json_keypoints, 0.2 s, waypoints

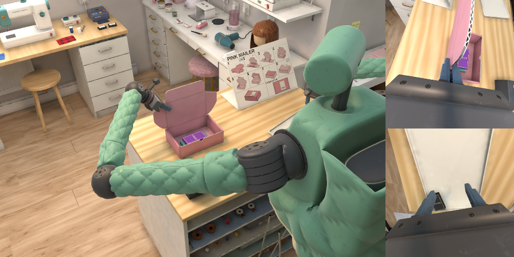R 563 -472 108, 0 0 -100, 93 37 0, 70. L 848 196 195, -1 -71 -71, -100 1 0, 2. Base. Camera -520 751 1251, 70 -35 -63, -48 -88 -4
{"right": {"points": [563.1, -472.8, 227.9, 521.2, -489.0, 107.8, 605.1, -455.9, 107.9]}, "left": {"points": [848.9, 280.9, 280.3, 836.5, 196.5, 195.2, 858.9, 196.2, 195.2]}, "base": [0.0, 0.0, 0.000]}

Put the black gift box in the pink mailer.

{"right": {"points": [545.7, -523.0, 227.0, 504.5, -541.0, 107.0, 587.1, -505.0, 107.1]}, "left": {"points": [849.1, 281.3, 280.0, 837.8, 196.6, 195.1, 857.9, 196.3, 195.1]}}
